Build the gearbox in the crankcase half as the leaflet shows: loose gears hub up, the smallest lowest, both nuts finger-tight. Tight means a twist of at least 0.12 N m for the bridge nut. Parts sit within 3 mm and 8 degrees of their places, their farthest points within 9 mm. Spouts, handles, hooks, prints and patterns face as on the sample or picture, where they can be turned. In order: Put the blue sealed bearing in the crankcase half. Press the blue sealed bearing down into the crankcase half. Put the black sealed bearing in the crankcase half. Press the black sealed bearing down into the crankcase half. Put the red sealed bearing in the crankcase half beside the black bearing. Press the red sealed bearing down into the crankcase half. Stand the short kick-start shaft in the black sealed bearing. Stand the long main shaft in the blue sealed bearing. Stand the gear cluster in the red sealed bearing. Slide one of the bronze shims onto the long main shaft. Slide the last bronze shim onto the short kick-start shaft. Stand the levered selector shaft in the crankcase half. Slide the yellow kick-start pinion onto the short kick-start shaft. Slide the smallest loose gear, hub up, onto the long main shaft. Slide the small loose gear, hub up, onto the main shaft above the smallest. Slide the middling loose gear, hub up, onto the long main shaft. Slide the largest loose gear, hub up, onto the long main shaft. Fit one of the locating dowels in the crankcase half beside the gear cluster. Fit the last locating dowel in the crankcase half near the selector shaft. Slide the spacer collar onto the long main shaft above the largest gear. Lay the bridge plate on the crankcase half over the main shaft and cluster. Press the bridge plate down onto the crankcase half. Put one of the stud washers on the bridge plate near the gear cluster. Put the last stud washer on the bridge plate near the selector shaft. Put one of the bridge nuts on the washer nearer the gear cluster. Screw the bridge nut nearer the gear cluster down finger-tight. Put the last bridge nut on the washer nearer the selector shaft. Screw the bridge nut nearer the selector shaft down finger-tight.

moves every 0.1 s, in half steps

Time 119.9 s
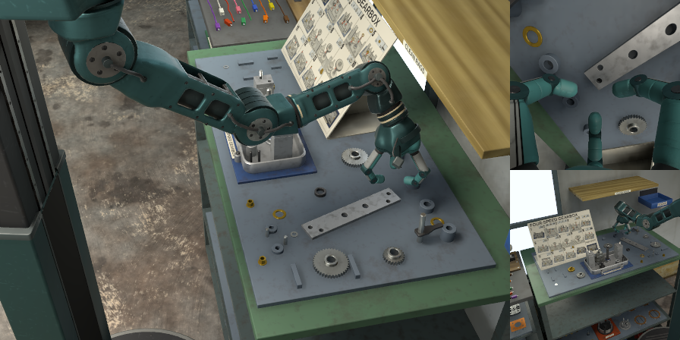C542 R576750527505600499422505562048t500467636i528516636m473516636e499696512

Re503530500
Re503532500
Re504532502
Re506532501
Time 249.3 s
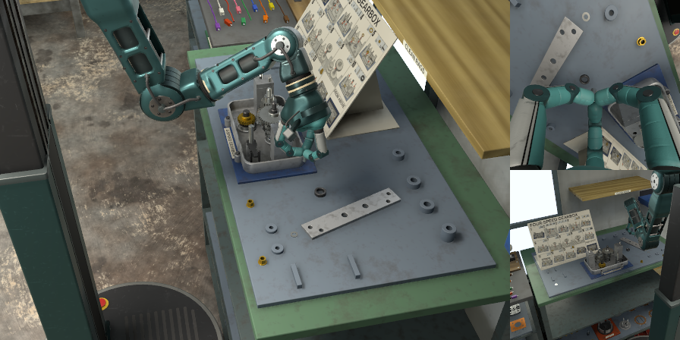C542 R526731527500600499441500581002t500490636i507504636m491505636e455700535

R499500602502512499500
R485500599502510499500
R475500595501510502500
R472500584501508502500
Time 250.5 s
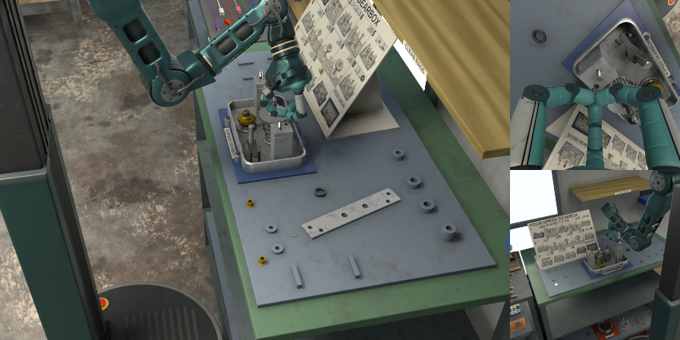C542 R519732559500600500450500586002t500490636i507504636m491505636e455699547

R493506500
R494508499501500502500
R497508500
R500508500
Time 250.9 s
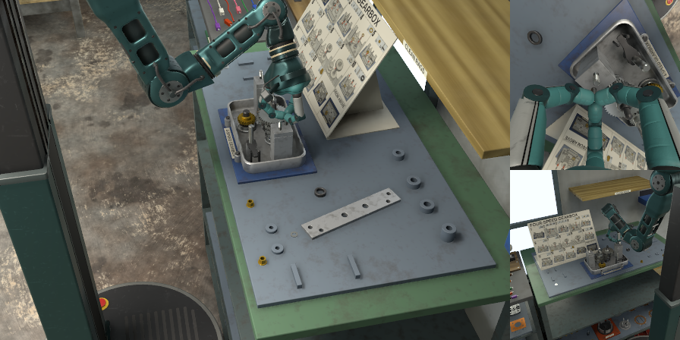C542 R518734559499600501450499587002t500490636i507504636m491505636e454699546

R500508500
R500508500t500513490i482490484m519488481
Rt500515488i480489480m521487477
Rt500517487i478488478m523486475
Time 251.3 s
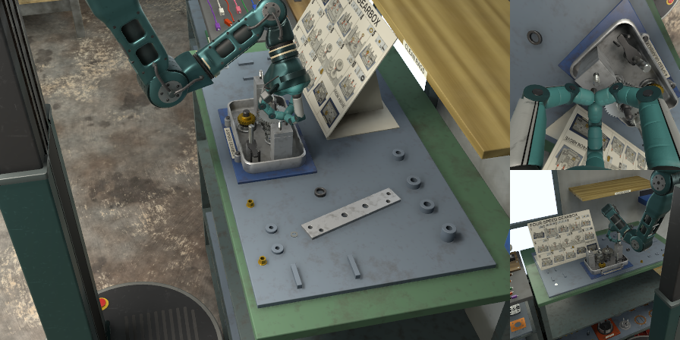C542 R518734559500600501450499587002t500490636i507504636m491505636e454699546

Rt500517485i478487476m524486473
hold
R498510501
R497514500
R497518500
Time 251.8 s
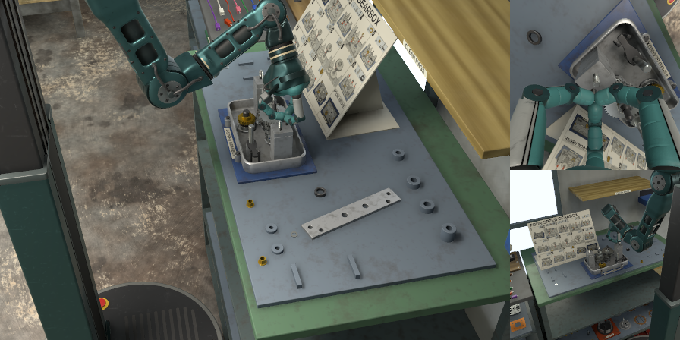C542 R518734559500600501450499587003t500490636i507504636m491505636e453699546

R496522498
R494528499
R494532499t500518485i477487475m523486475
R494536499
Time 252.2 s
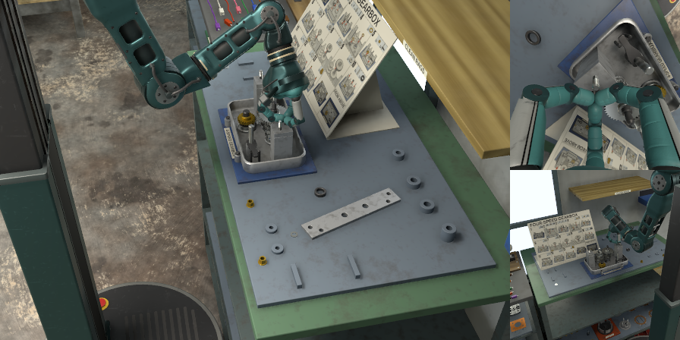C542 R518736559501600501450499587003t500490635i507504635m491505636e453699546

R493540497
R492536499
R493532500
R497520500
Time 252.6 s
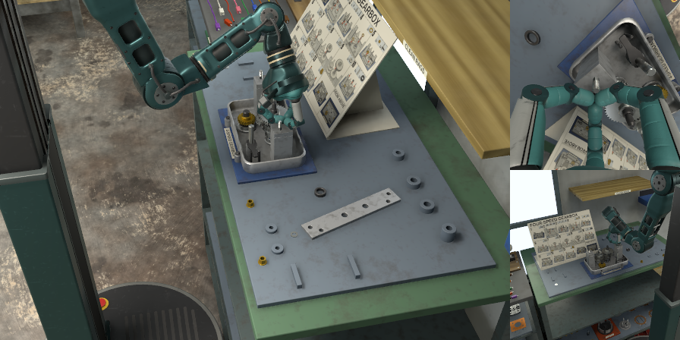C542 R518737559502600502450500587003t500490634i507504635m490505635e452700545

R500506500
R501504502
hold
hold
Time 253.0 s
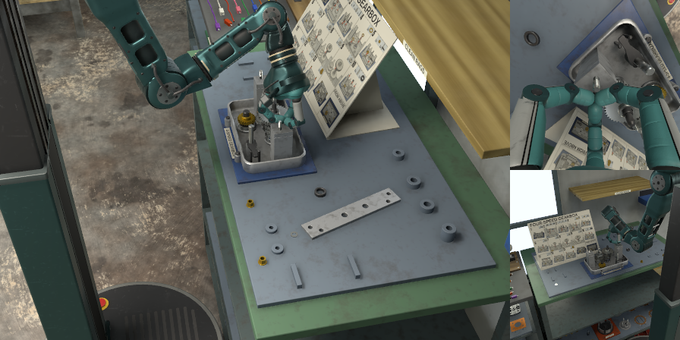C542 R518737559500600501450499587003t500490635i507504635m491505636e453699546

R500504500t500510493i487492489m513492489
R500502500t500500499i499500500m501500500
R500502500498500501500t500499500i501500500m499500500
R500500500t500498500i502501500m498501500
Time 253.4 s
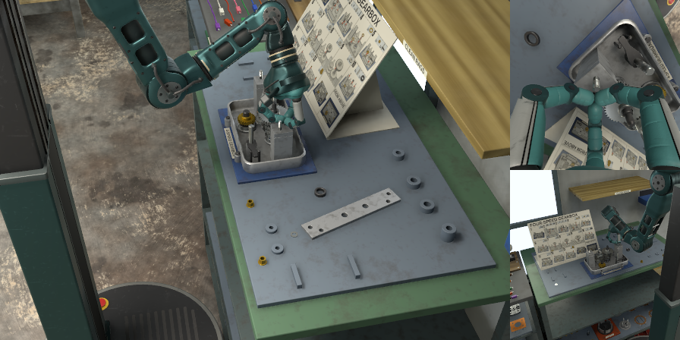C542 R518736559499600501450499587003t500489635i507504636m491505636e453699546

Rt500497500i502501500m498501500
Rt500497500i503502500m497502500
R500498500t500496500i505503500m497502500
Rt500497501i505503501
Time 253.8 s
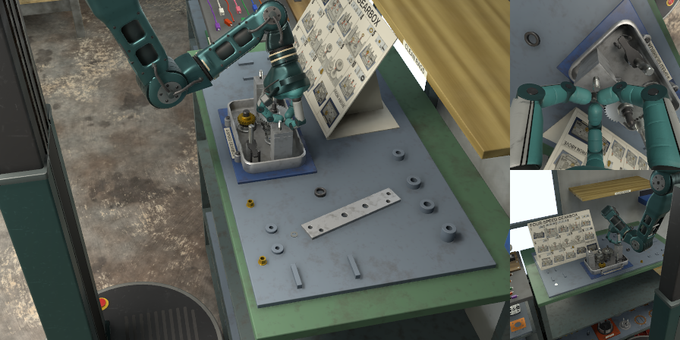C542 R518736558499600501450499587012t500485635i511506635m487507636e453699546

Rm498501501
Rt500499501
R501498502t500497501i503502501m497502501
R500484500t500492500i508504500m493504500
R502472499t500486502i512507500m488507500
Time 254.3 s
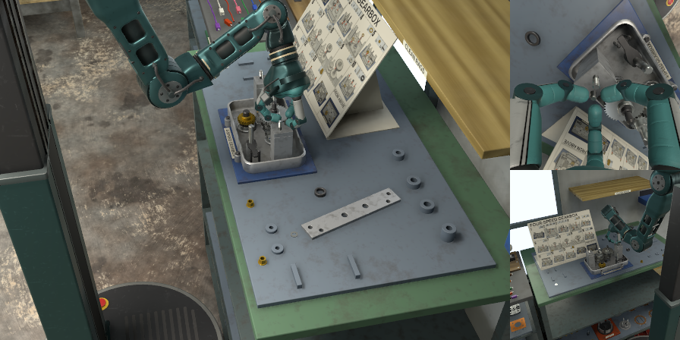C542 R518736559499600500450499587018t500483636i515509637m485509637e454699546

R507472490500498500500t500488500i511506500m489506500
R514478478500496500500
R519486472500494500500
R524494468500494500500
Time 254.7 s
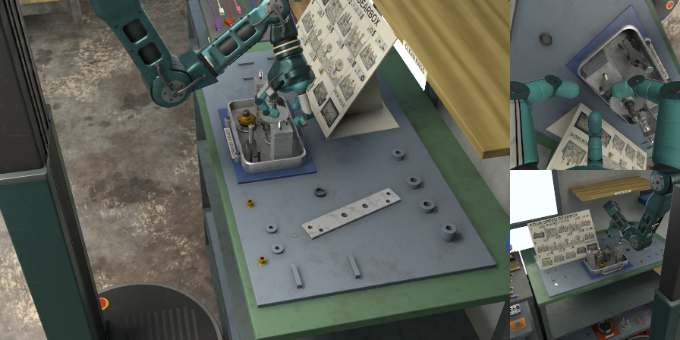C542 R520730556499600501448499585044t500470636i526515637m474515637e456698546

R527500463500494500500
R530500456500490500500
R538500443499486498500
R546504434499484498500
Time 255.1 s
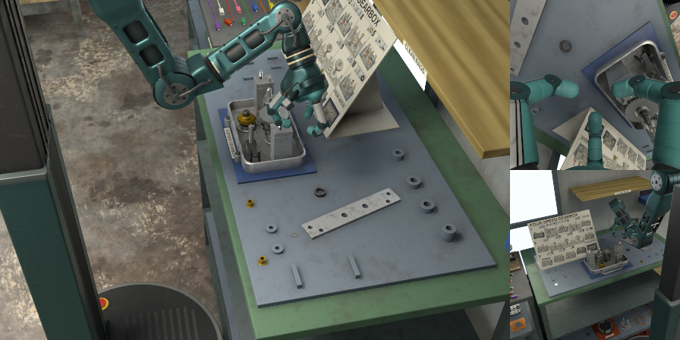C542 R526730547499600501442499582045t500469636i527515637m473515637e459698542

R548520433499480498500
R543538437499478498500
R528568457499478498500
R515590479499480498500
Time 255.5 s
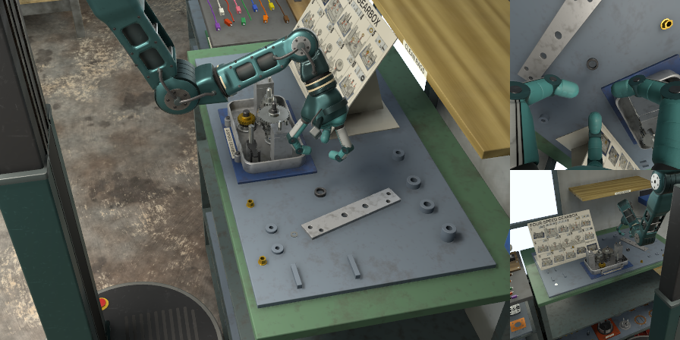C542 R537738532499600500429499571045t500469636i527515637m473515637e461697538

R504594495500482497500
R500582500500486497500
R498566501499490498500
R500546500
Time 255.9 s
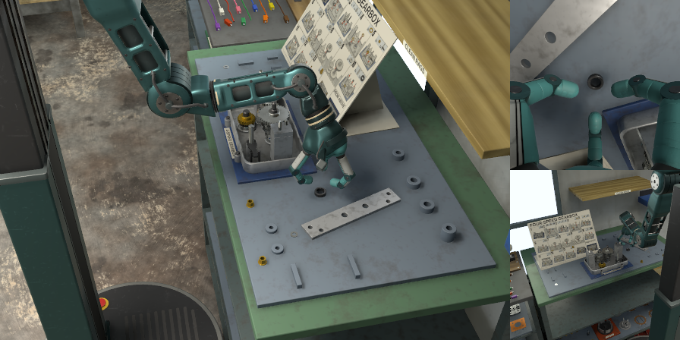C542 R537756531500600500422500562045t500469636i527515637m473515637e458699537

R500524500
R498508501
hold
hold
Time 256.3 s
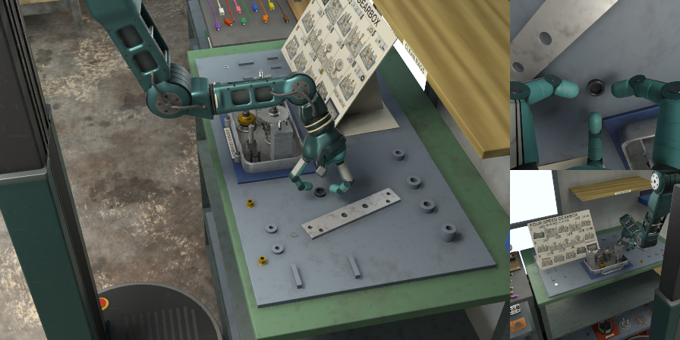C542 R537759531500600500422500562045t500469636i527515637m473515637e458699537

R500500500
hold
R500508500500498500500t500503500i495497500m504497500
R498520501
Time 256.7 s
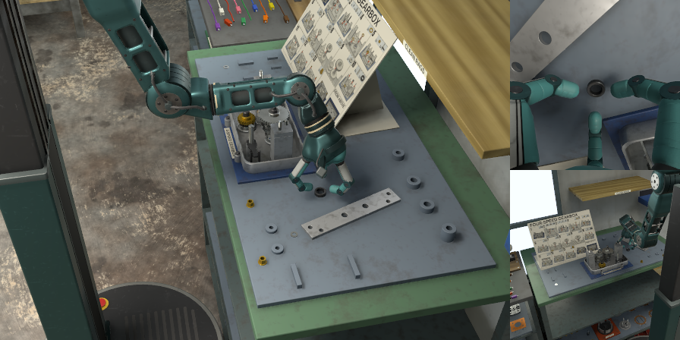C542 R537760531500600500421500561042t500470636i525514637m475515637e458699537

R497528500m504497500
R497524500t500505500i495497500m505497500
R500518500i495497500
R500512500t500504500m504497500
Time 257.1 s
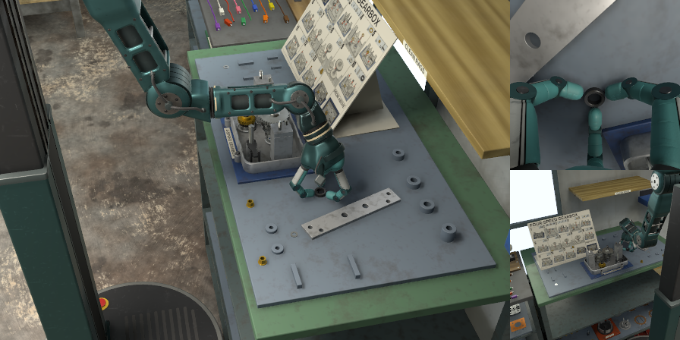C542 R537765531500600500421500561030t500475636i519511637m480512637e458699537

Rt500503500i495497500m505497500
Rt500503500i495497500
R500500500t500504500i495497500m505497500
Rt500504500i500500499m500500499
Rt500501498i496498497m504498497
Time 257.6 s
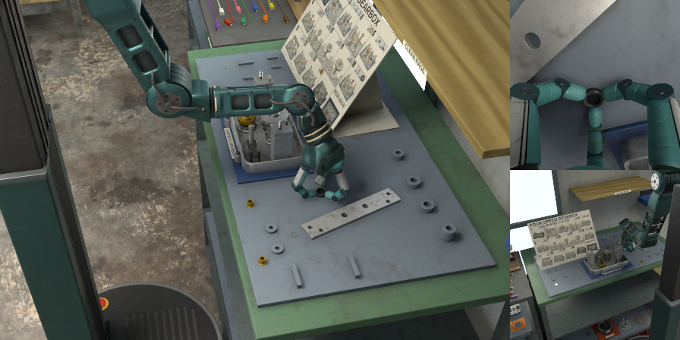C542 R537765531500600500421500561023t500479637i516509638m483510638e458699537

Rt500504496i491495493m509495493
Rt500508494i486492490m514492490
hold
R500500500
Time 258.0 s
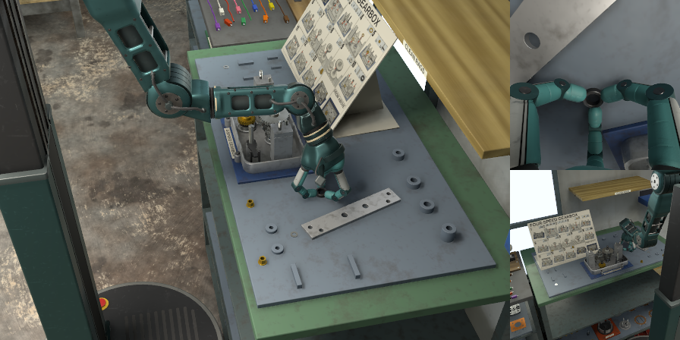C542 R537766531500600500421500561021t500479635i515509636m484509636e458699537

R500490500
R500472500
R500450500
R500432503
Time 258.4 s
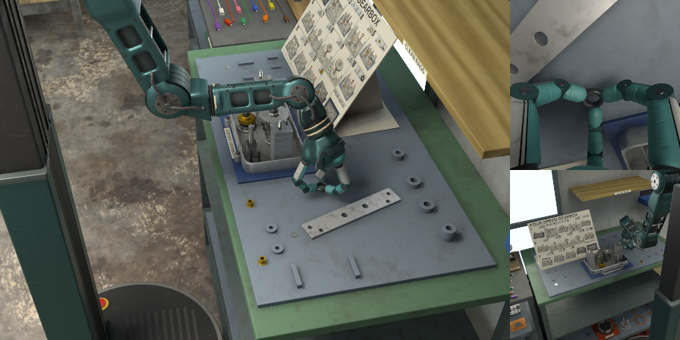C542 R537760531500600499421501561021t500479635i515509636m484509636e457699537

R499418508501502502500
R499406513
R502404526500502500500
R500412542
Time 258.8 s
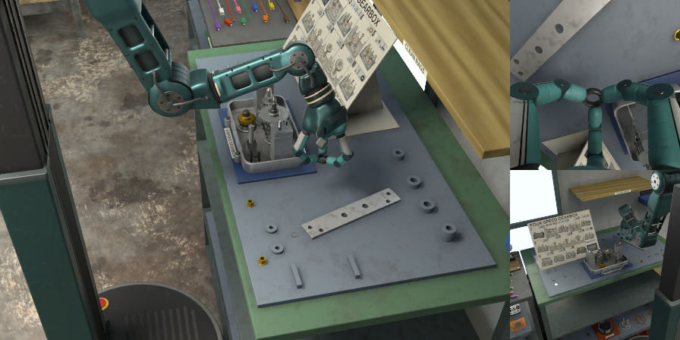C542 R537740534501600500422500563021t500479635i515509636m484509636e459698538

R497434561501502502500
R492464585501502502500
R479488594
R461498590500502500500
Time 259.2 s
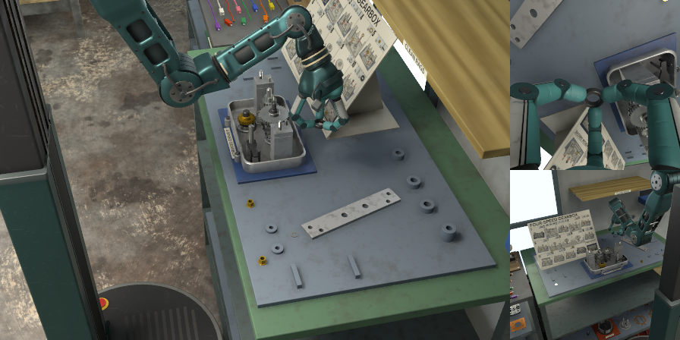C542 R534731551500600500423500563021t500479635i515509636m484509636e462697544

R445498581
R431498572501502502500
R427500560
R433502551501502502500
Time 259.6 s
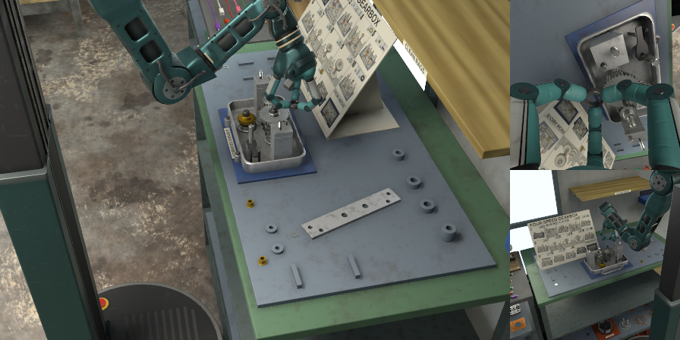C542 R520730567500600500424500565021t500479635i515509636m484509636e454699548

R448504540
R466508527
R480508517
R492504506
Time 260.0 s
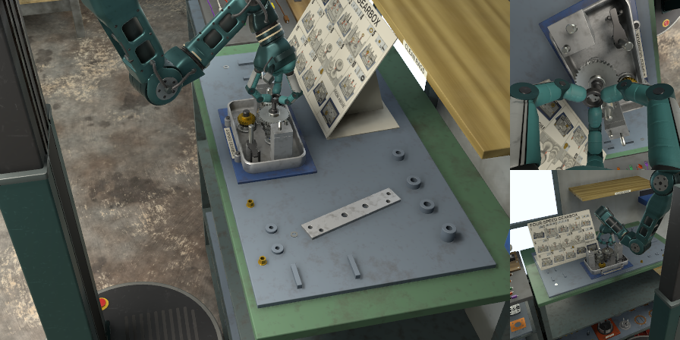C542 R512732574500600500424500565021t500479635i515509636m484509636e450700549

hold
hold
R498504501
R498510504
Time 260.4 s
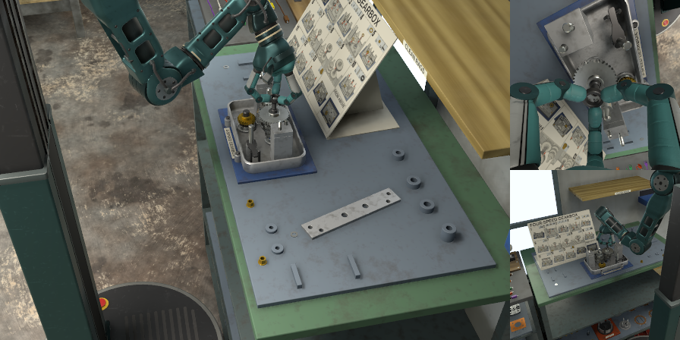C542 R511732574500600500424500565021t500479635i515509636m484509636e449700549

R498512504
R498514501
R500520500
R500526500
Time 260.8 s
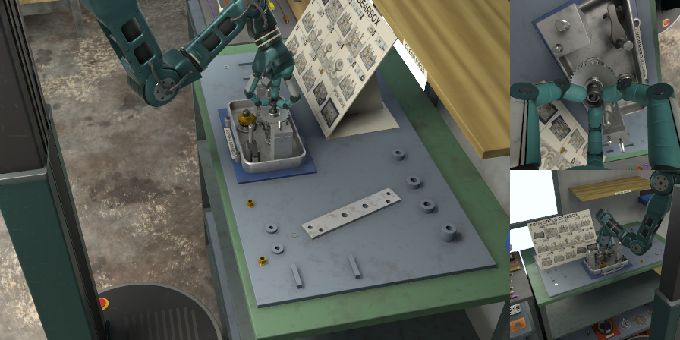C542 R511735575500600500424500565021t500479635i515509636m484509636e448700548

R500524500
R500516500
R500508500
R500504500
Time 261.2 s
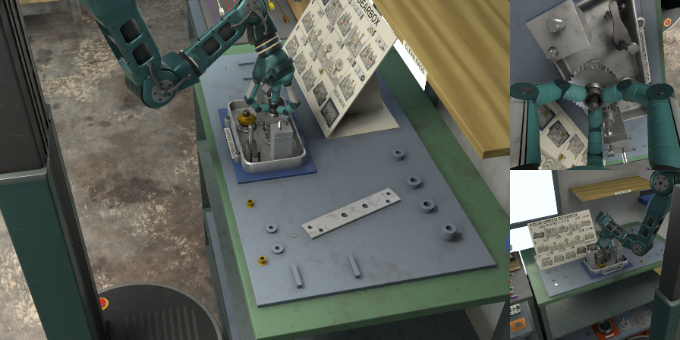C542 R511739575500600500424500565021t500479635i515509636m484509636e447700548

hold
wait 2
Rt500504498i493496496m507496496
R500502500t500499500i499500500m501500500
Ri501500500m499500500
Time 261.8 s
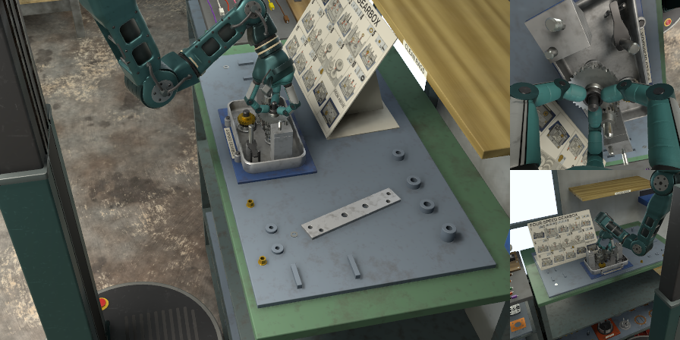C542 R511740575500600500424500565022t500479635i515509637m484509636e447700548

R499502498t500498500i502501500m498501500
Rt500497500i502501499
R500502500m498501499
Rm499501500
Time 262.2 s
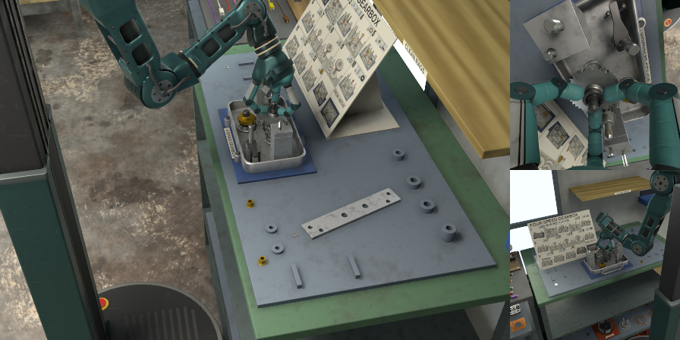C542 R511740574500600500424500565026t500476635i517510636m482510636e447701547

Rt500501500
Ri503502501m499501501
R500488500t500496501i507504501m494503501
R502472499t500490503i512507503m489506503
R506466498t500487508i514508509m486508509
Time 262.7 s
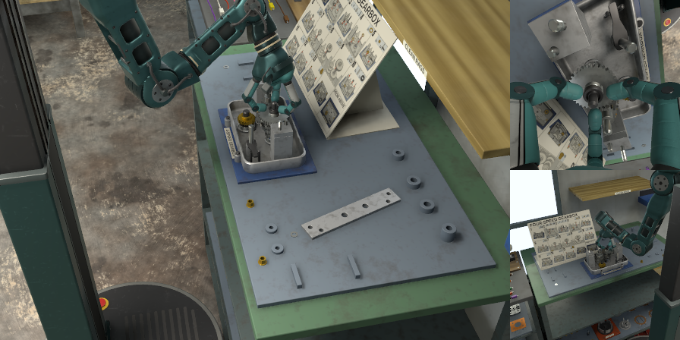C542 R511738575500600501424500565033t500474636i521512637m479512637e448700548

R513466493500502500500t500489509
R523474488500506500500
R534486483499508498500
R545494477499508498500t500499501
